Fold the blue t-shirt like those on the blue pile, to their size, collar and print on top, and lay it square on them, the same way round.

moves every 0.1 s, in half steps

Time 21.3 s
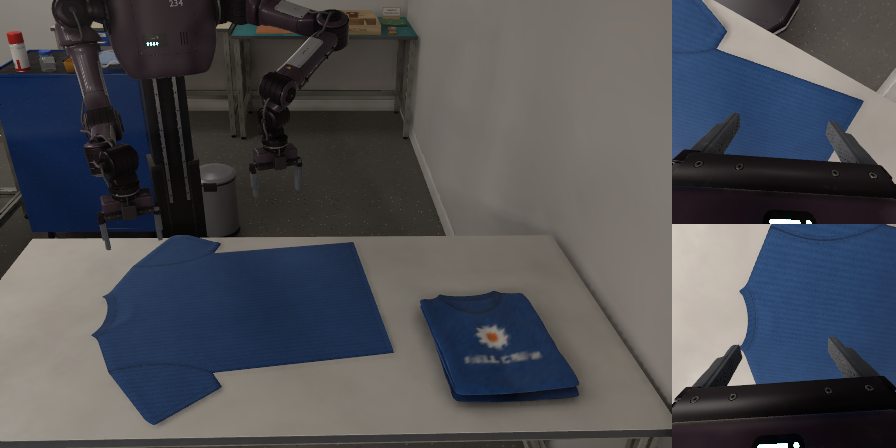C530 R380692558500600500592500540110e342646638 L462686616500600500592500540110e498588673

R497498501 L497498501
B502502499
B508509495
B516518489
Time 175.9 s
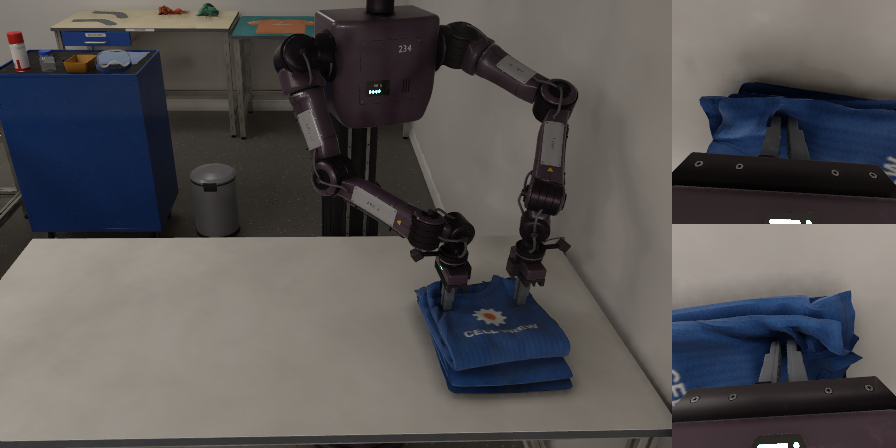C530 R571725541500600500487500599008e500657584 L618725548500600501512501401008e636616607

R498502495 L498502492
R499502493 L499502490
R500502491 L499502488
R499502490 L499502488
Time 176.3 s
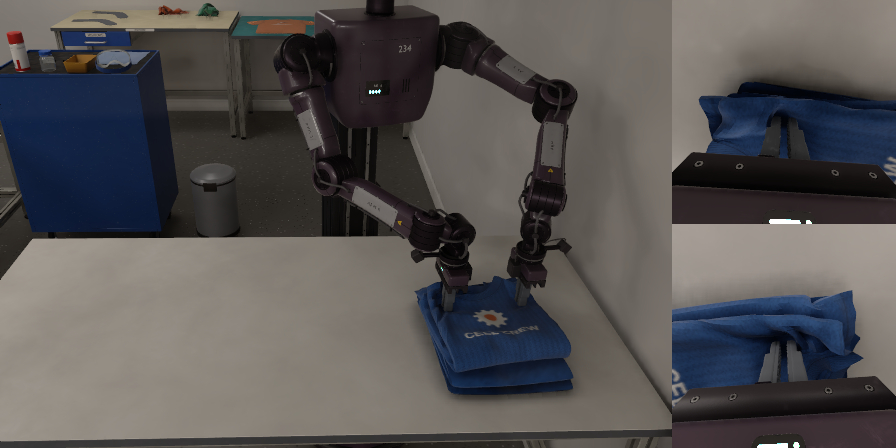C530 R571725540500600500487500599008e501657584 L618725546500600501512501401008e636616606

R499502488 L500502487
R500502487 L501502485e486498483
R501502485 L502502483
R501502485 L501502482
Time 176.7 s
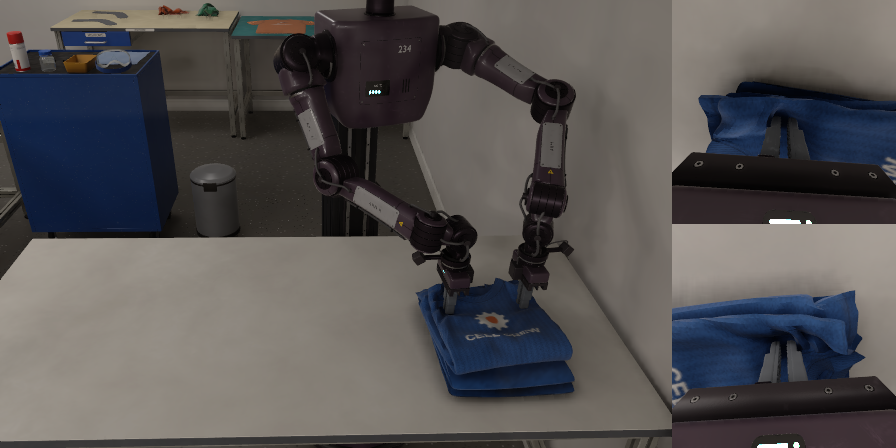C530 R572725538500600500487500599008e502655582 L618725544500600500512500401008e634615604

R500502487 L502502483
R500502487 L501502485
R500502487 L500502487
R501502489 L499502488
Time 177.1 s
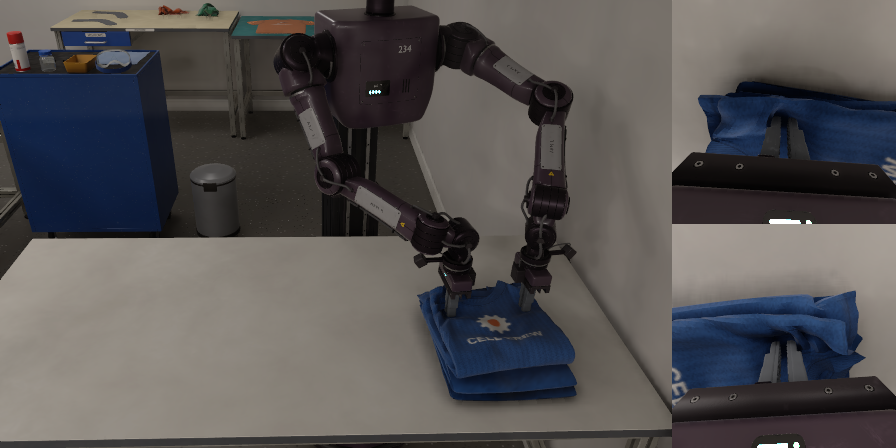C530 R572725535500600500487500599008e503654580 L619725541500600500512500401008e632615602

R500502491 L500502491
L500504491
R497502496
hold
hold
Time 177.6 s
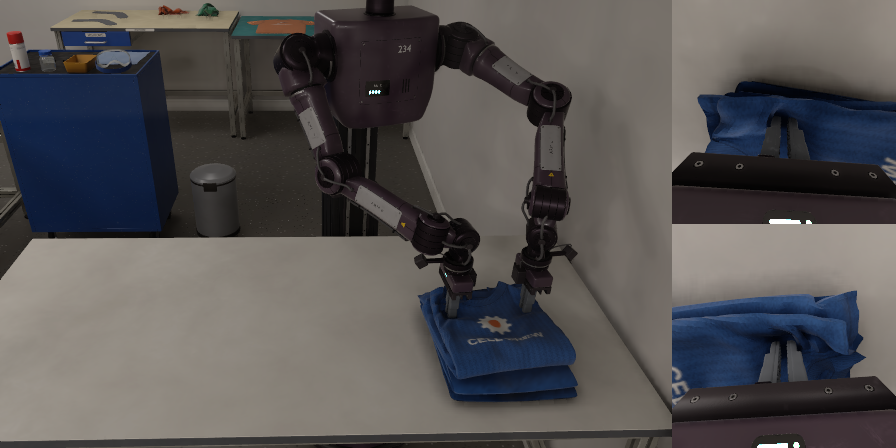C530 R572725534500600500487500599008e503653579 L619725540500600501512501401008e631616601

hold
R496496498 L497496496
R498490499 L499490497
R498482499 L498482499
R497474501 L497474501
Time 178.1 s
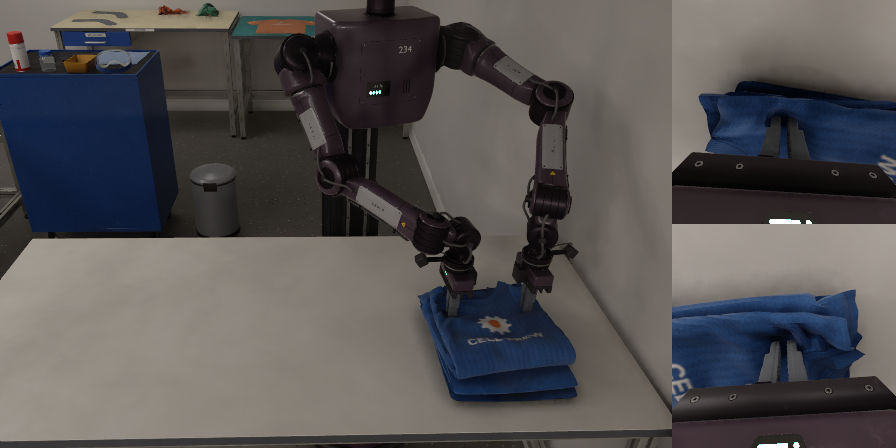C530 R572723534500600500488500599008e503654580 L619724540500600500512500401008e632615602

R496470503 L497468501
R496466503498500499505 L496466503500500500504
R496464503 L496464503
R497464501e517486493 L498464499
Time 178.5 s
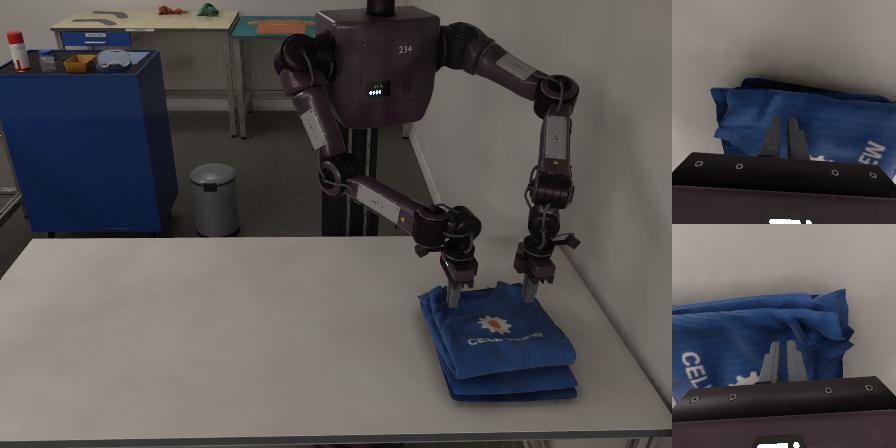C530 R572716534500600500487501599008e505655582 L619717540500600500512500401010e635611603

R497476501e515476476 L500476500
Re508472464 L497492501
R497500501e503472456
Re500470454
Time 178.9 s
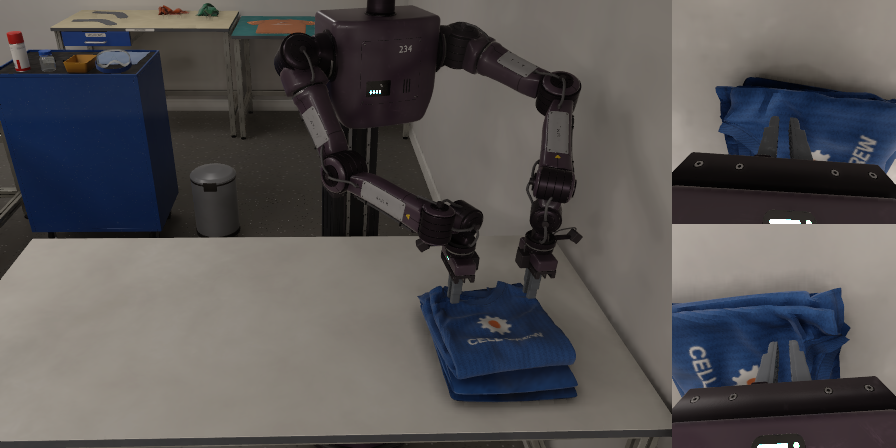C530 R573714534500600499487501599013e506650576 L619714540500600500512500401012e635610603

Re499468456
Re497466460
Re496466461
Re498466462
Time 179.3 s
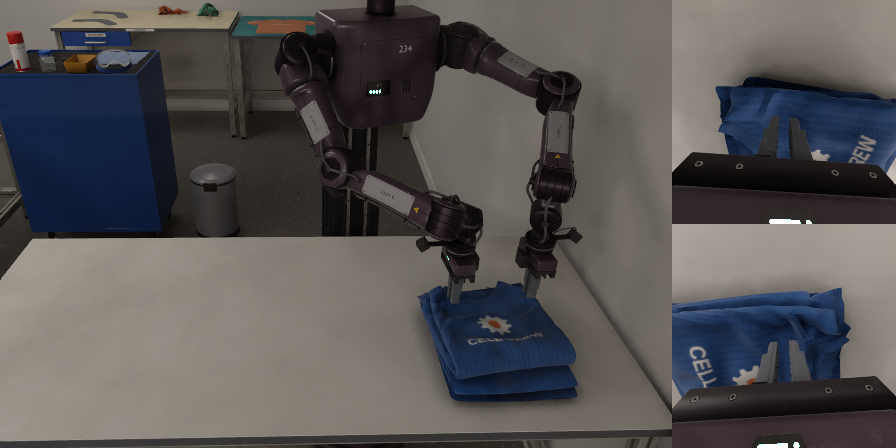C530 R572714534500600499487501599013e505644568 L619714540500600500512500401012e635609603

Re498468465
Re499466468
Re501464469
Re503462470
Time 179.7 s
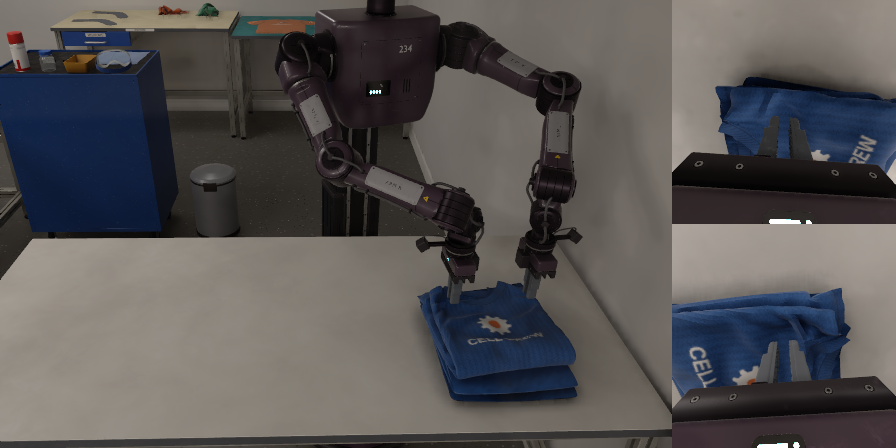C530 R572714534500600499487501599013e503637561 L619714539500600500512500401012e635609603

Re504462472
Re506462476
Re507462479
Re509460480
